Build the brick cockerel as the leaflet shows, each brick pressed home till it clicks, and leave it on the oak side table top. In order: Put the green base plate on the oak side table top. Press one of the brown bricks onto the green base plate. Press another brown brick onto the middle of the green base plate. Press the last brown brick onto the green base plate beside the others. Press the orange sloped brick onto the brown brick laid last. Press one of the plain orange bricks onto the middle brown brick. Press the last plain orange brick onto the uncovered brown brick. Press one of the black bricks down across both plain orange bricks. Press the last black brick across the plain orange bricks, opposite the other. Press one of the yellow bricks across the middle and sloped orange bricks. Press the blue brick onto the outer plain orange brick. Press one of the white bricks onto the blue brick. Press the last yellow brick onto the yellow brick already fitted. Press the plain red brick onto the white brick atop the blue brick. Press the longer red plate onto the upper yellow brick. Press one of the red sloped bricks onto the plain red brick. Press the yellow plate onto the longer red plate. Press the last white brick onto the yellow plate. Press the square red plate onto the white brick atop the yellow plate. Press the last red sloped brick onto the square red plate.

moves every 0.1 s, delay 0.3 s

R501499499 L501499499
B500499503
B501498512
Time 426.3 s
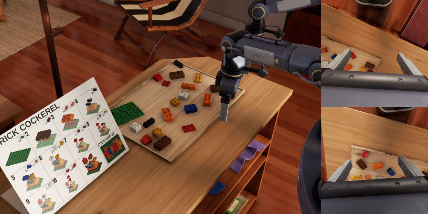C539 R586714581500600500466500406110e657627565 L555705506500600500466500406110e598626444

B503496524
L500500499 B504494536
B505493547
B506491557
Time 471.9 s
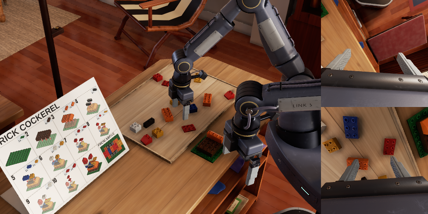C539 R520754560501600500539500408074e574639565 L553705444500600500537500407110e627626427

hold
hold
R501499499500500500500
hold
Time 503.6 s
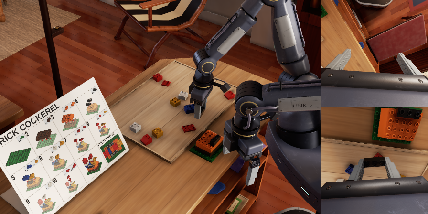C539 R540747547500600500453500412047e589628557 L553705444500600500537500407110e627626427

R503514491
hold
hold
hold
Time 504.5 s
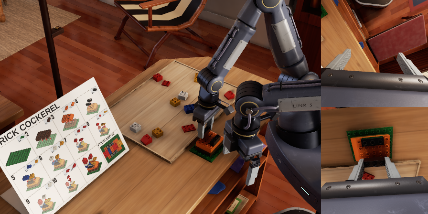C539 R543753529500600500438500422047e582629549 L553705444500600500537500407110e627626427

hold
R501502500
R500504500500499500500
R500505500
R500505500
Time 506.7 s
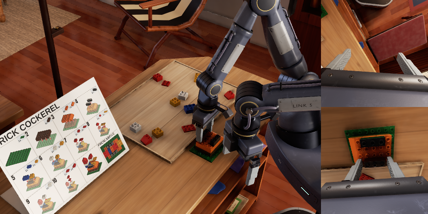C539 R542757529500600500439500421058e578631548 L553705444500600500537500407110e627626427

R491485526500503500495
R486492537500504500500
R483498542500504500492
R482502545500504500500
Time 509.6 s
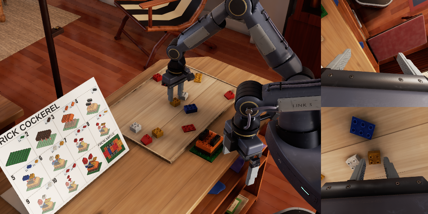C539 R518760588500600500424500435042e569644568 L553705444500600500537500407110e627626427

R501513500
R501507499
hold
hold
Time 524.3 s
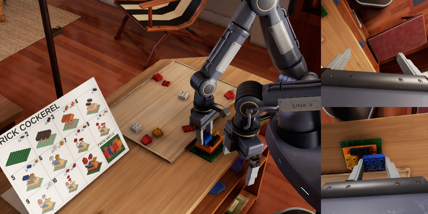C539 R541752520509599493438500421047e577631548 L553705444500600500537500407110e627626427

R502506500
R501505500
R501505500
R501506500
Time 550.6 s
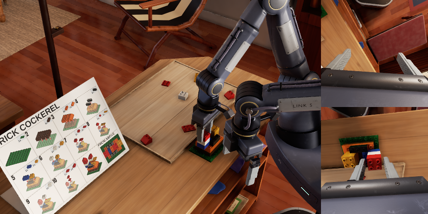C539 R540747518500600500438500421042e583628543 L553705444500600500537500407110e627626427

R492483528500512500505
R488493538500516500500
R487501543500518500505
R486509544500519500500
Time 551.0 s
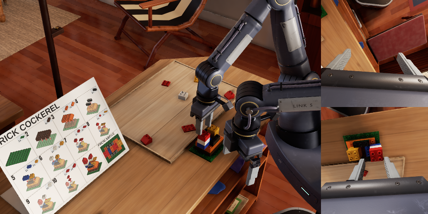C539 R539740522500600500433500425050e588626547 L553705444500600500537500407110e627626427

R488517542500519500504
R490527534500518500500
R493535527500518501500
R495537516500515501500
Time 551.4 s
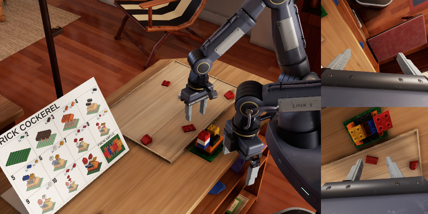C539 R533742540500600500416500446059e588627551 L553705444500600500537500407110e627626427

R498532507500512500500
R500518502
R501506500501502501500
hold
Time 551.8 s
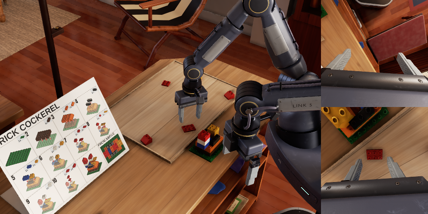C539 R530756550500600500406500467059e576632549 L553705444500600500537500407110e627626427

hold
R501506500
R502514500
R502517500
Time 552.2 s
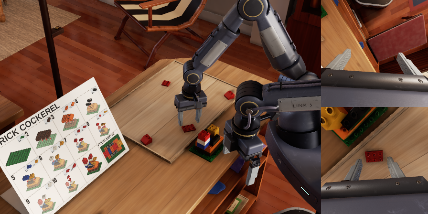C539 R530760550500600500404500471059e572635548 L553705444500600500537500407110e627626427

R501516500
R501509499
R501503499
hold
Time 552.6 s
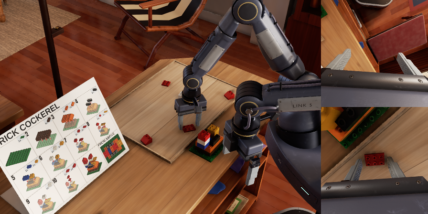C539 R530765550500600500404500471059e569637548 L553705444500600500537500407110e627626427

R501499500500500500460
R501499500500500500460
R501499500500500500460
hold
R501499500500500500460
R501499500500500500490
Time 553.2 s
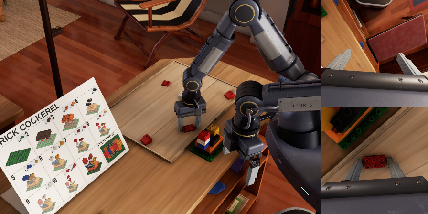C539 R530767550500600500404500471059e567639547 L553705444500600500537500407110e627626427

R501498500500500500490
R501495500500500500490
R502490499500499500500
R507478495500494500500
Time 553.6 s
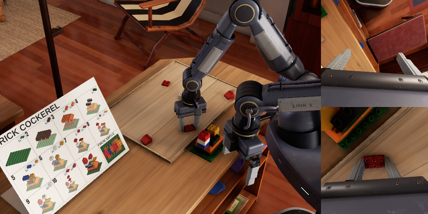C539 R530767550500600500404500471047e567639548 L553705444500600500537500407110e627626427

R513467490500488500500
R519459484500484500500
R523458481500482500500
R526459479500481500500
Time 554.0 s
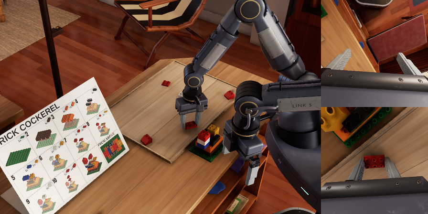C539 R531763549500600500405500467047e571636548 L553705444500600500537500407110e627626427

R528462478500481500500
R530474476500481499500
R530488476500482499500
R521508483500485499500
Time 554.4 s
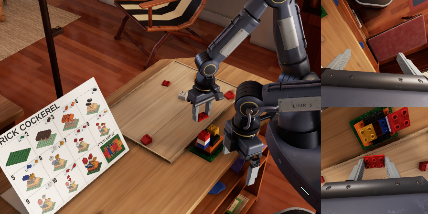C539 R541743541499600500419499441047e590626552 L553705444501600500537500407110e627626427

R510521492500489500500
R504518497500494500500
R502506499
hold
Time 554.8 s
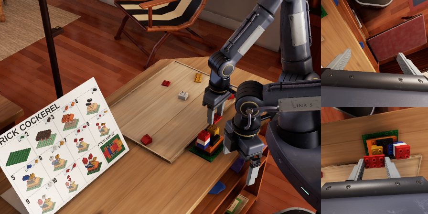C539 R551742533500600500435500424047e599624556 L553705444500600500537500407110e627626427

hold
R500502500
R500504500500499500500
R501505500
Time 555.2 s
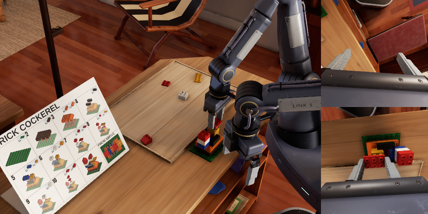C539 R552745532500600500438500422047e595625553 L553705444500600500537500407110e627626427

R502505499
R501506499
R501507500
R501508500
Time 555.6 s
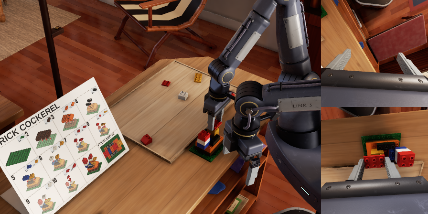C539 R551747532500600500439500421047e594625552 L553705444500600500537500407110e627626427

R501510500
R501509500
hold
hold
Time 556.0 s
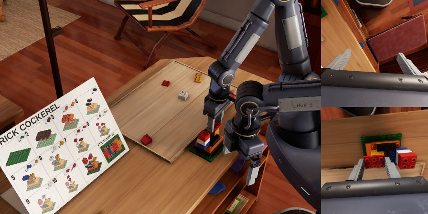C539 R551748532500600500439500421047e592625551 L553705444500600500537500407110e627626427

R501504500
R501500500500500500511
R501499500
hold
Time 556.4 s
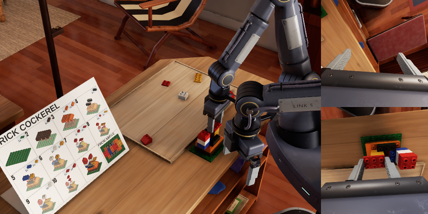C539 R551749532500600500439500421047e591625551 L553705444500600500537500407110e626626427

R502499500
hold
hold
hold
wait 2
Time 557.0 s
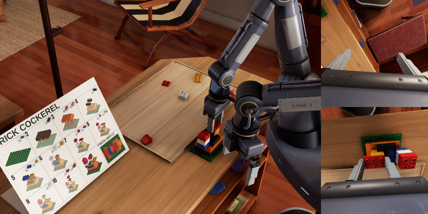C539 R551749532500600500439500421047e592625551 L553705444500600500537500407110e627626427

hold
R501498500
R501493500
R501487501500501500500
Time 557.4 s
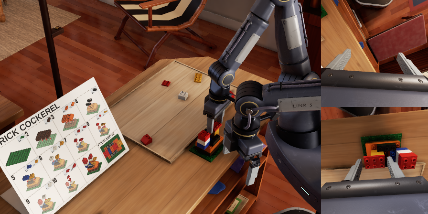C539 R551749532500600500439500421058e592625551 L553705444500600500537500407110e627626427

R503483506500507500500
R505484512500513500497
R507489517500517500500
R509494521500518500500
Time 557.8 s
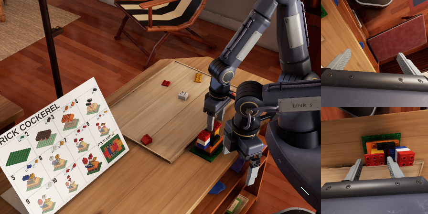C539 R552745532500600500437500422058e595625553 L553705444500600500537500407110e627626427

R510498523500518500500
R510500523501519500500
R509501523501519500500
R509502523500518500497
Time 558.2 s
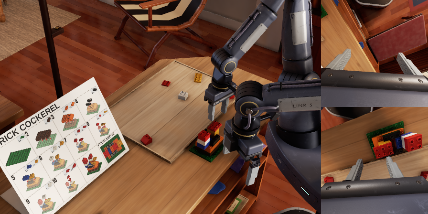C539 R554741540500600500420500440055e603624559 L553705444500600500537500407110e627626427

R509503522500518500500
R509504522500519500500
R509504523500519500500
R509504523500519500500
